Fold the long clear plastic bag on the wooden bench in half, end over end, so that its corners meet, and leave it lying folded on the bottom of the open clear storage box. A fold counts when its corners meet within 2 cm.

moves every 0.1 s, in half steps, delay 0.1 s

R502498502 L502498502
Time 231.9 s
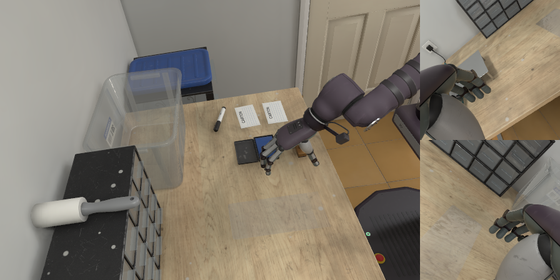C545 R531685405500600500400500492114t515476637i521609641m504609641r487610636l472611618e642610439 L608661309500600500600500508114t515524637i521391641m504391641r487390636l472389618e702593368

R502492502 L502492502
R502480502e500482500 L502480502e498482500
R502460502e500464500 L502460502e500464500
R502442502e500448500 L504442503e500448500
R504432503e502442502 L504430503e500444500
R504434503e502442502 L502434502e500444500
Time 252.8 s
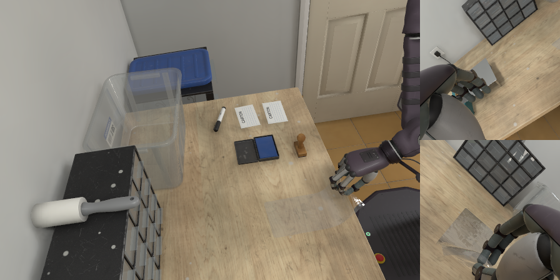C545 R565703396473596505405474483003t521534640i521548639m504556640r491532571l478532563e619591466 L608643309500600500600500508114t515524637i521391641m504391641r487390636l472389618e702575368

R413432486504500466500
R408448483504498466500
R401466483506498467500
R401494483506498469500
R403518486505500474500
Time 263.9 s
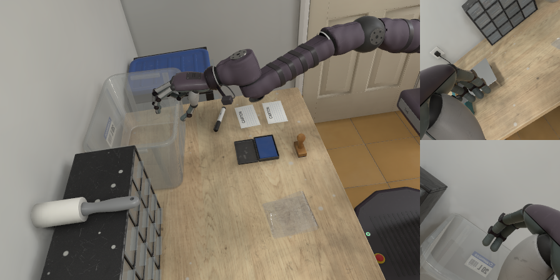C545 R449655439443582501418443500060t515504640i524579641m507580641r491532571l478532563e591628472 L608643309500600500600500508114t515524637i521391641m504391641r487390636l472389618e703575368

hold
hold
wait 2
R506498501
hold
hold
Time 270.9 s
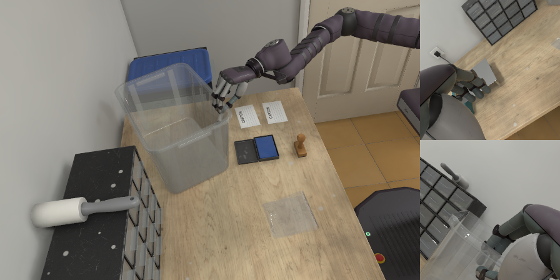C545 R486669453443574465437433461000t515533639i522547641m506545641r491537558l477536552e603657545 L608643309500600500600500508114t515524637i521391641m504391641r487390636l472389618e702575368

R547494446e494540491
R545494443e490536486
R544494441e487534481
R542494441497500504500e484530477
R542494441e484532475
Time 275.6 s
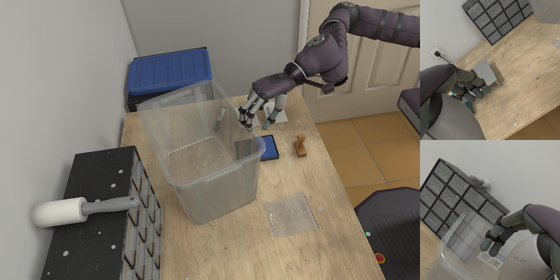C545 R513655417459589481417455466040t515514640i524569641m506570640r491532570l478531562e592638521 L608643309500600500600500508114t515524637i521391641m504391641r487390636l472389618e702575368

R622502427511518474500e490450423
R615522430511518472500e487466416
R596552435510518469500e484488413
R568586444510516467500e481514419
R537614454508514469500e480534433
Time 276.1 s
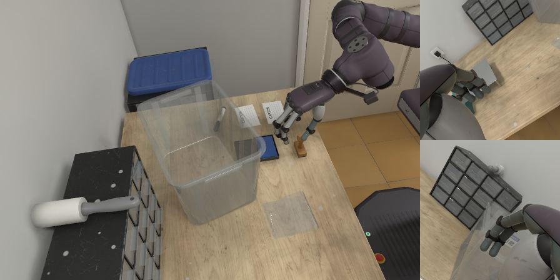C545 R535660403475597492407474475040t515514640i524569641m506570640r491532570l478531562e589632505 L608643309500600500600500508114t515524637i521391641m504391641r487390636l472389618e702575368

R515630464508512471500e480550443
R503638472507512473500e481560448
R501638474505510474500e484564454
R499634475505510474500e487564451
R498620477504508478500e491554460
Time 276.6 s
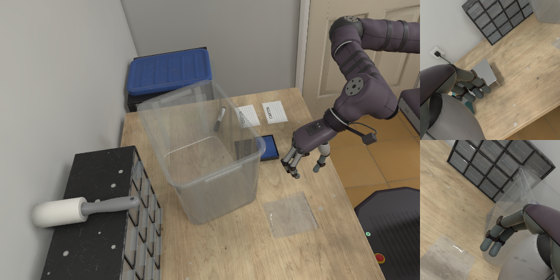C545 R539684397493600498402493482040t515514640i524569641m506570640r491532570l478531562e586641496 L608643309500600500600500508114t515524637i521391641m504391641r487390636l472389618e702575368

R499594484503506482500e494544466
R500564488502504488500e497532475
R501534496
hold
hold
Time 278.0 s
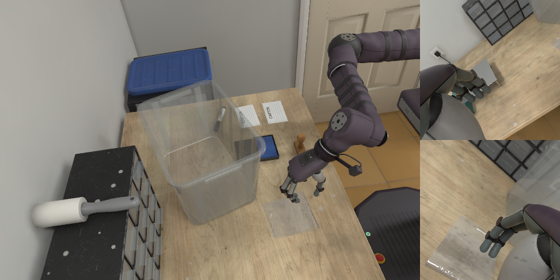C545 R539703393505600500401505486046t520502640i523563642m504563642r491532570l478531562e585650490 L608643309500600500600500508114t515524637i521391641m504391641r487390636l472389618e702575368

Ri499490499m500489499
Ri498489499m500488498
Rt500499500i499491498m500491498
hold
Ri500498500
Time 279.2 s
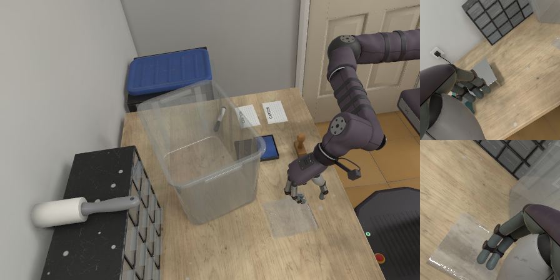C545 R539708393505600501401505486038t522496639i521549641m504549640r491532570l478531562e584652490 L608643309500600500600500508114t515524637i521391641m504391641r487390636l472389618e702575368

R502550502
R502540502
R504536501
R506532501
R514526503500502502500
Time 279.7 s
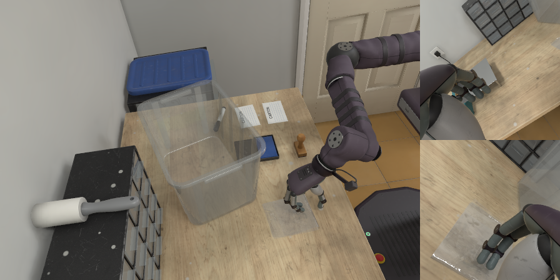C545 R539719393505600500401505486038t522496639i521549641m504549640r491532570l478531562e584658490 L608643309500600500600500508114t515524637i521391641m504391641r487390636l472389618e702574368

R534518504
R558510507500504500500
R577508511e499506514
R588508510502506498500e500510510
R592506511e500510508 Le502506498
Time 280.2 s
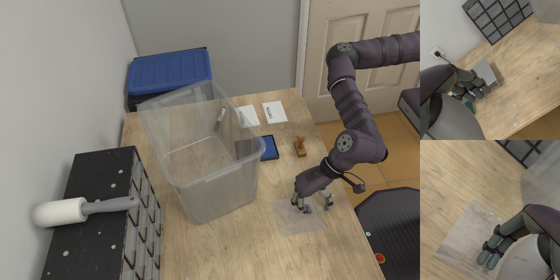C545 R547721393504600500401504488037t522496639i521547640m504549640r491532570l478531562e584659492 L608643309500600500600500508114t515524637i521391641m504391641r487390636l472389618e702575368

R592506509502506498500e501510504
R588506510500504500500e499504504 Le500494498
R580508509499504504500e500504500
R564508508500502512500e500506498
R550508507500502520500e501502496
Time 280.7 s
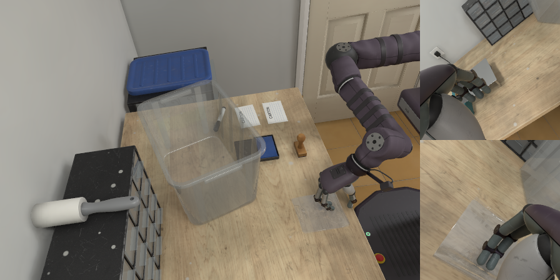C545 R562721394503600499400503491037t522496639i521547640m504549640r491532570l478531562e584659493 L608643309500600500600500508114t515524637i521391641m504391641r487390636l472389618e702574368

R540508505499500526500
R535510507498500530500
R534510504498500530500e498484477
R533512506498500530500e499468473
R531512506498500530500e503452460
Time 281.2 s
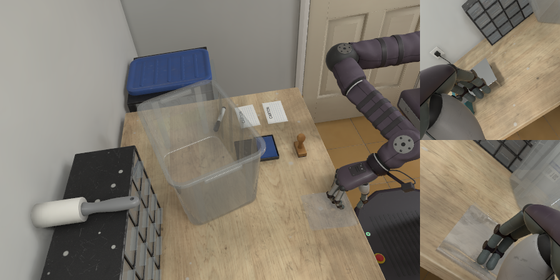C545 R570721395483599498402483492038t522496639i521549640m504549640r491532570l478531562e584657490 L608643309500600500600500508114t515524637i521391641m504391641r487390636l472389618e702575368

R529512506498500530500e505448454
R528512505499500526500e504454456
R524512504499500524500e507470454
R522512504500500520500e506478458
R521512506500500520500e505482460
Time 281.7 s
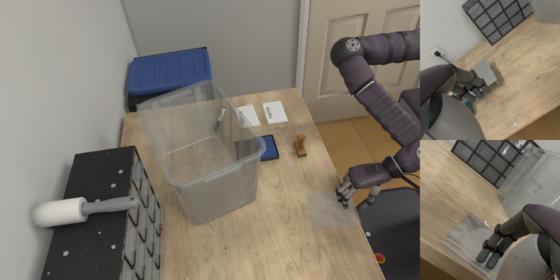C545 R573722395463593497407463493040t522496639i521551641m504550640r491532570l478531562e585648481 L608643309500600500600500508114t515524637i521391641m504391641r487390636l472389618e702575368

R521512506499500518500e508482459
R519510506499500518500e507484461
R517510505499500518500e510486457
R515510505499500518500e510488459
R513508505
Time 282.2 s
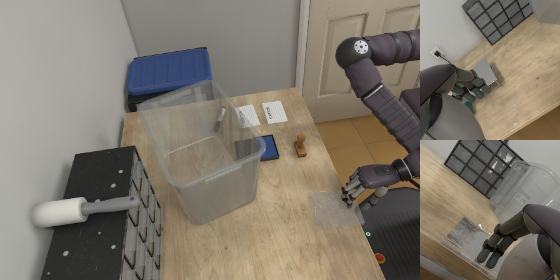C545 R576722396450587496414450493040t522496639i521551642m504552641r491532570l478531562e587645473 L608643309500600500600500508114t515524637i521391641m504391641r487390636l472389618e702575368

R509508504
hold
R504506503
hold
hold
Rt499513501i499496497m500505499
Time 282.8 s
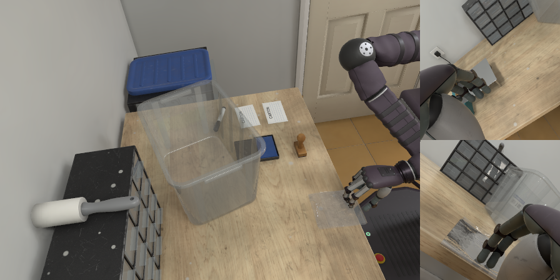C545 R577722396446584495416446493041t522496639i521551642m504552641r491532570l478531562e587644471 L608643309500600500600500508114t515524637i521391641m504391641r487390636l472389618e702575368

Rt498529502
Rt499533501
Rt501530498
Ri500496499
hold
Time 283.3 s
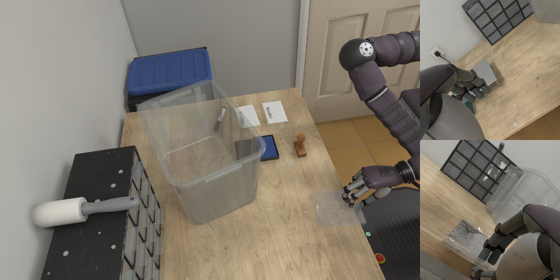C545 R577723396447584495416446494006t521533640i521551640m504557640r491532570l478531562e587644471 L608643309500600500600500508114t515524637i521391641m504391641r487390636l472389618e702575368

hold
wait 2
R506502503e503492493
R507498503e506480489
R504486503e510458488
R500472502501500496500e513438494
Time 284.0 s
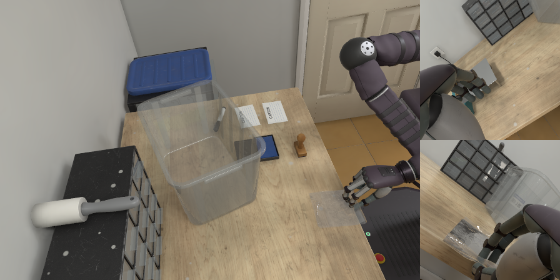C545 R577723396447585495416447493005t521534640i521552641m504557640r491532570l478531562e588643470 L608643309500600500600500508114t515524637i521391641m504391641r487390636l472389618e702575368

R494456501501500496500e518422499
R489448502501500494500e516426511
R487440502501500494500
R483432503501500492500
R473412505500500490500
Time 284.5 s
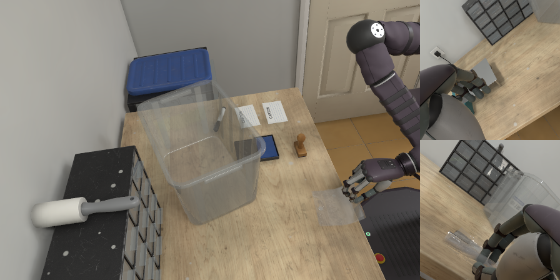C545 R575713396450587496414450493003t522535640i521550640m504557640r491532570l478531562e591628472 L608643309500600500600500508114t515524637i521391641m504391641r487390636l472389618e702575368

R464390505500500488500
R458370506501500486500
R454360508501500484500e534416578
R452354507501500484500e538422576
R449354509501500486500e540430569
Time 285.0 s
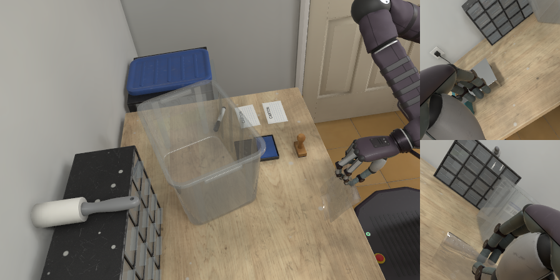C545 R567689397459591497409459493003t522535640i521550640m504557640r491532570l478531562e597612487 L608643309500600500600500508114t515524637i521391641m504391641r487390636l472389618e702575368

R447354510500498488500e541438561
R443356512502496490500
R438360515501492494500
R436362516501488496500
R433364520500488500500e532468545
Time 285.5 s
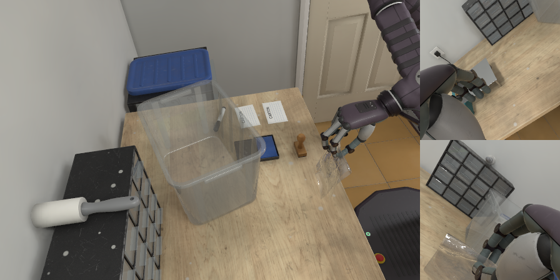C545 R555661399466594497407466489003t522535640i521550640m504557640r491532570l478531562e605600498 L608643309500600500600500508114t515524637i521391641m504391641r487390636l472389618e702575368

R431364520498486500500e527476538
R427366521498486500500e521482530
R423370522498486500500e517486519
R414380524500486502500e506494511
R401396528499488504500e495506503
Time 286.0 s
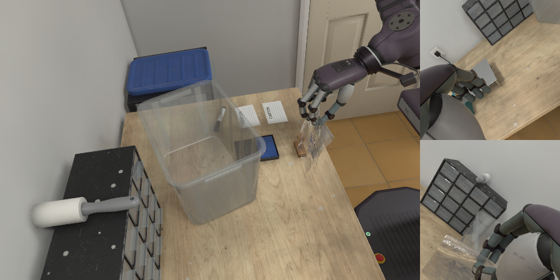C545 R542637402467594493408467481003t522535640i521550640m504557640r491532570l478531562e609597503 L608643309500600500600500508114t515524637i521391641m504391641r487390636l472389618e702575368

R386420531499488506500e484518499
R371446535496490509500e474530497
R363472537496492511500e466540496
R358490538495492513500e460548495
R358504538495494513500e458552488
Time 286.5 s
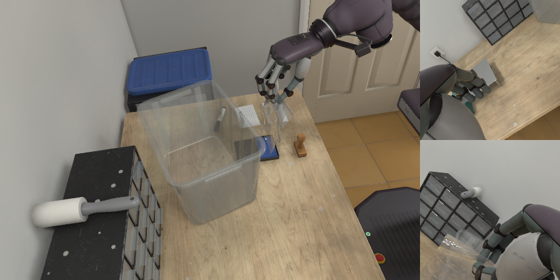C545 R517624407464593490411462475003t522535640i521550640m504557640r491532570l478531562e606600503 L608643309500600500600500508114t515524637i521391641m504391641r487390636l472389618e702575368

R356508538495494515500e457556482
R356512538495494513500e459562472
R356510538495492513500e457564457
R361510537495492513500e460566444
R370508532495494513500e465564428
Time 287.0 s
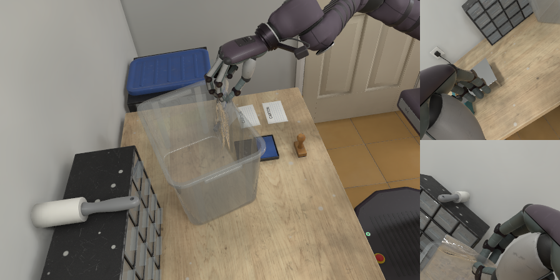C545 R485625415457589485416454471003t522535640i521550640m504557640r491532570l478531562e595614495 L608643309500600500600500508114t515524637i521391641m504391641r487390636l472389618e702575368

R393508527496496511500
R421506520496498509500
R455502514
hold
hold
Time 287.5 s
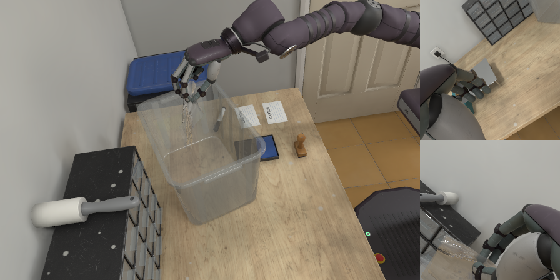C545 R469626419453586482419450470003t522535640i521550640m504557640r491532570l478531562e592621484 L608643309500600500600500508114t515524637i521391641m504391641r487390636l472389618e702575368

R500498502500500502500
hold
hold
hold
hold
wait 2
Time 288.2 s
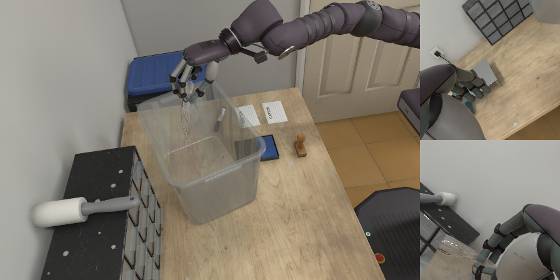C545 R468626419452586482420449470003t522535640i521550640m504557640r491532570l478531562e592622483 L608643309500600500600500508114t515524637i521391641m504391641r487390636l472389618e702575368

hold
R504498503
R502508502500500498500
R500526502503500496500
R496552499505500493500
R492580499508502489500
R489602496508502487500
R487614495511502486500
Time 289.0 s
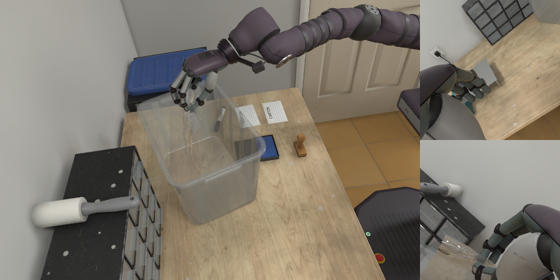C545 R467635418456588485417453469003t522535640i521550640m504557640r491532570l478531562e591624482 L608643309500600500600500508114t515524637i521391641m504391641r487390636l472389618e702575368

R487620495511502486500
R486620497511502486500e490562453
R490622498508502487500e489564463
R492622500506502489500
R492622500
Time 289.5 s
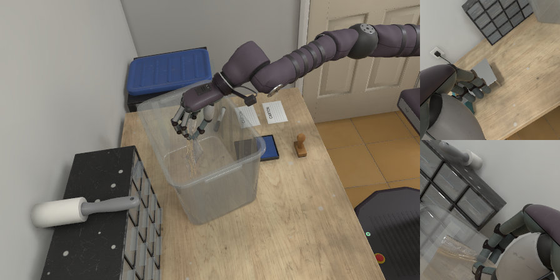C545 R464660417465593491413464467003t522535640i521550640m504557640r491532570l478531562e589635475 L608643309500600500600500508114t515524637i521391641m504391641r487390636l472389618e702574368

R494618499503500494500
R496610497501500496500
R498600500501500496500
R504586503501500494500
R511570506504500491500
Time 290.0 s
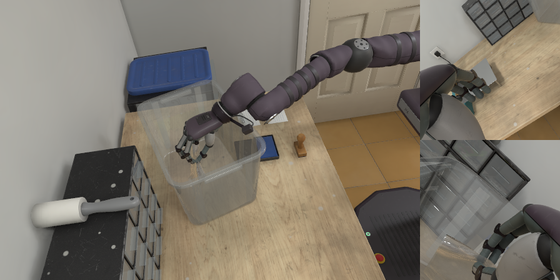C545 R463683417468595493411468467003t522535640i521550640m504557640r491532570l478531562e587645473 L608643309500600500600500508114t515524637i521391641m504391641r487390636l472389618e703575368

R521556510505500485500
R530544514508500481500
R536538515508500479500
R540536516508500477500
R539534518509500475500
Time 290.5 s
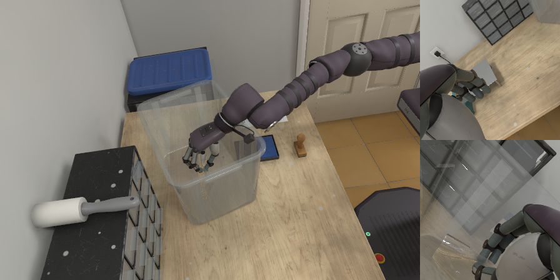C545 R468694419479598497408479466003t522535640i521550640m504557640r491532570l478531562e586649473 L608643309500600500600500508114t515524637i521391641m504391641r487390636l472389618e703575368

R540534516509500475500
R538532515509500475500
R536530513508500477500
R530522514508500481500
hold
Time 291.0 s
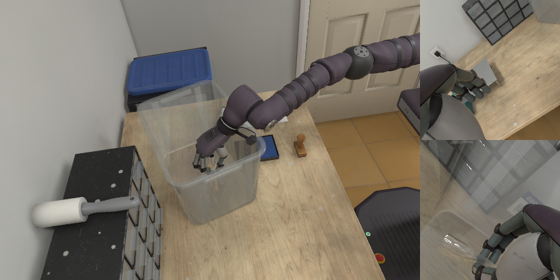C545 R475702422496600503406497465003t522535640i521550640m504557640r491532570l478531562e587649470 L608643309500600500600500508114t515524637i521391641m504391641r487390636l472389618e702575368

hold
R507500503
R506498503
hold
hold
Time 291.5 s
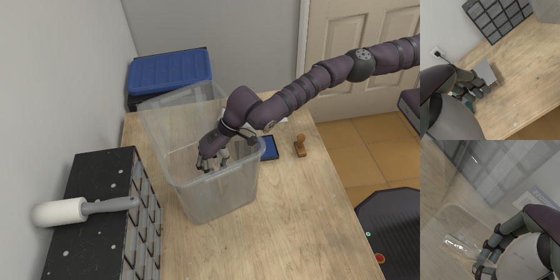C545 R477703422499600505406501465003t522535640i521550640m504557640r491532570l478531562e588650467 L608643309500600500600500508114t515524637i521391641m504391641r487390636l472389618e702575368

Rt493490500i500509501m500509501r500496503l499497504
Rt494474500i499508499m500511500r500501510l497500508
Rt495467500i499508499m500511500r499501510l497500509
Rt499476500i500510500m500506500r498502510l497501509
Rt499484499i501512501r498503510l498502509
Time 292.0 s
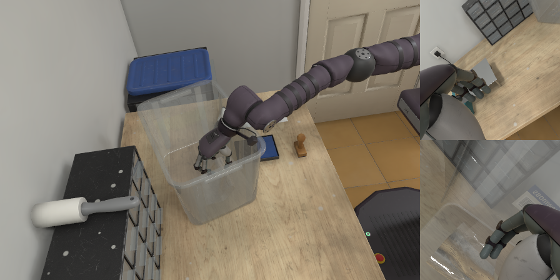C545 R477703422499600505406501465041t516508640i520558639m504569640r491532580l475530571e588650468 L608643309500600500600500508114t515524637i521391641m504391641r487390636l472389618e702575368

Ri501511501r499504510l498503509
Rr500505510l499504509
Rr500506510l500505509
Rr500507510l500506509
Rr500508510l500507508
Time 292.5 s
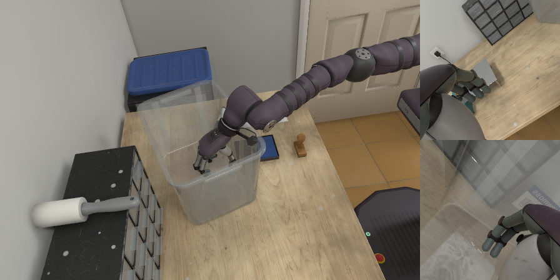C545 R477703422499600505406501465058t515497639i521571640m504570641r490540598l473537587e588650468 L608643309500600500600500508114t515524637i521391641m504391641r487390636l472389618e702575368

Rr499508510l500507508
Rr499509509l500508508
Rr499510509l500509507
Rr500508508l500509507
R498492500497500504500r500506506l500510506
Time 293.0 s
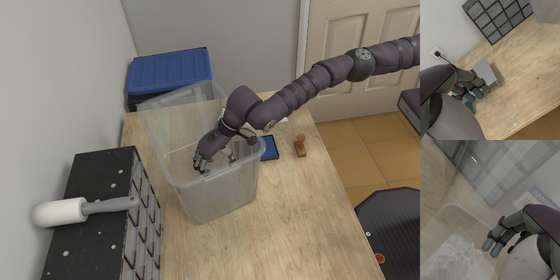C545 R477703422499600505406501465059t515497639i521571640m504570641r488554613l473550600e588650468 L608643309500600500600500508114t515524637i521391641m504391641r487390636l472389618e702575368

R487482495496500511500r500504505l500510506
R475470493492500519500r500503505l500508505
R467462490491500525500r500502505l500506504e495500528
R464458487489500528500r500502505l500504504
R462456485489500528500r500503505l500504504
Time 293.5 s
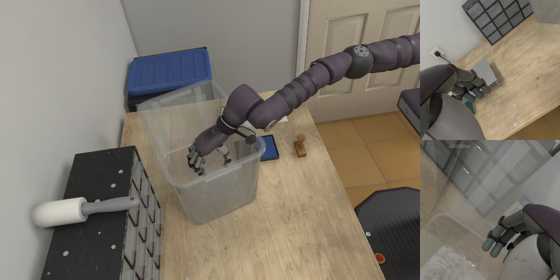C545 R472698420487599500407488465059t515497639i521571640m504570641r488559622l473562608e587649472 L608643309500600500600500508114t515524637i521391641m504391641r487390636l472389618e702575368

R462454487489500528500r500503505l500504503
R464452487489498528500r500504505l500504503
R471440491491500525500r500504504l500504503
R483422495493500517500r499504504l500503503
R496402499496500511500r499504504l500504503
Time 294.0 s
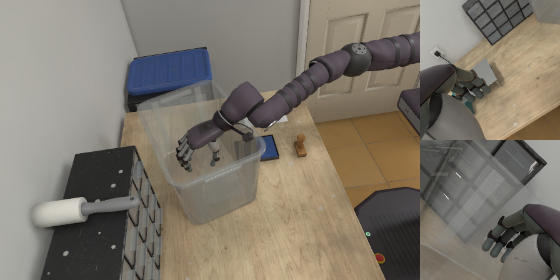C545 R464689417471596494410471466059t515497639i521571640m504570641r488565629l473568613e586649473 L608643309500600500600500508114t515524637i521391641m504391641r487390636l472389618e702575368

R506388503497500507500r500504504l500504503
R517380509497500506500r500504504l500504503
R533382510497500506500r500504504l500504502e503432558
R549384511l500505502e508430579
R561386511499500506500l500505502
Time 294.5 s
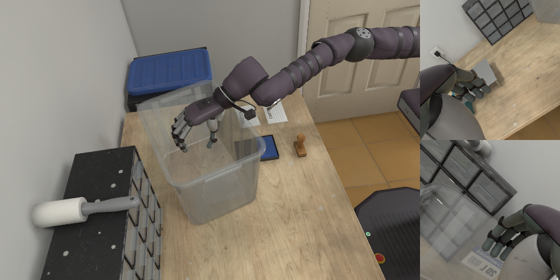C545 R467664418466594492412465467059t515497639i521571640m504570641r488572636l473575618e588635480 L608643309500600500600500508114t515524637i521391641m504391641r487390636l472389618e702575368

R573400512497498504500l500505502
R591426513l500505502
R605460516496496499500
R617490518497494495500e532448612
R619508518497494493500e535462606
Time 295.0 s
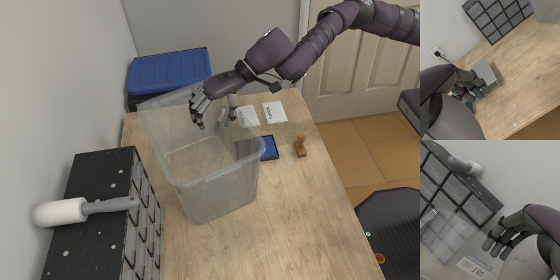C545 R484651420464593490413463466059t515497639i521571640m504570641r488572636l473582621e593621501 L608643309500600500600500508114t515524637i521391641m504391641r487390636l472389618e702575368

R619518518497492493500e537466596
R609518516497494493500e536470580
R591516513497494495500
R563512510497496495500
R535508507
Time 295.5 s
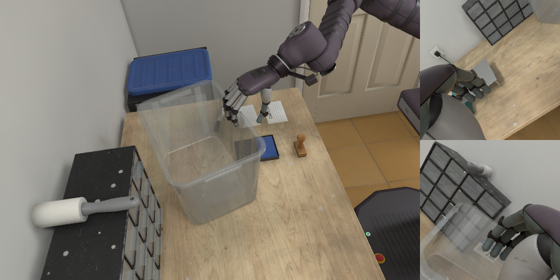C545 R503654422467593487414464464059t515497639i521571640m504570641r488572636l473582621e598616515 L608643309500600500600500508114t515524637i521391641m504391641r487390636l472389618e702575368

R516504503
hold
hold
hold
R502512498
R501528496500500498500
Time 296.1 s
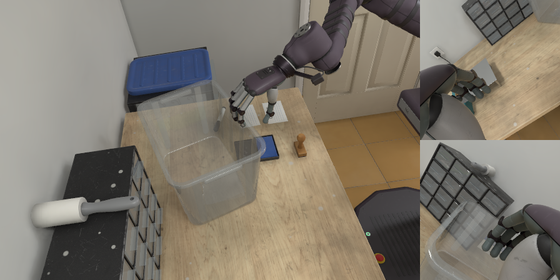C545 R506655422468594486414465463059t515497639i521571640m504570641r488572636l473582621e600615518 L608643309500600500600500508114t515524637i521391641m504391641r487390636l472389618e702575368

R503546496
R502556498
R502562500
R502564502
R502556502
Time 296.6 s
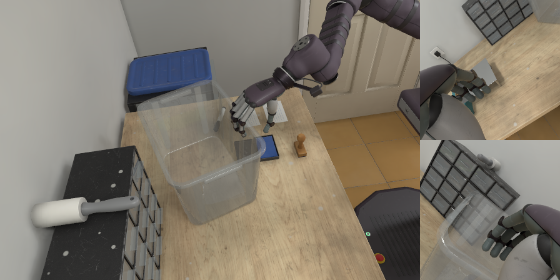C545 R506666421469594487413466463059t515497639i521571640m504570641r488572636l473582621e597619518 L608643309500600500600500508114t515524637i521391641m504391641r487390636l472389618e702575368

R502548502
R502530502
hold
hold
hold
